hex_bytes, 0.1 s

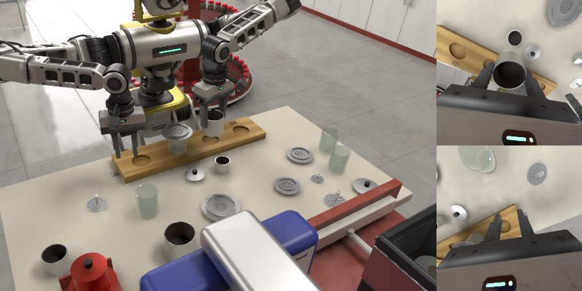R -220 621 827, 3 100 -7, -96 1 -27, 34. L 10 578 943, 0 100 0, -70 0 -72, 62. Base. Camera 737, 2 58 81, 100 -4 0

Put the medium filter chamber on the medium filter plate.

88C8DB86F8007D4800B147278887E780080080085E800800800
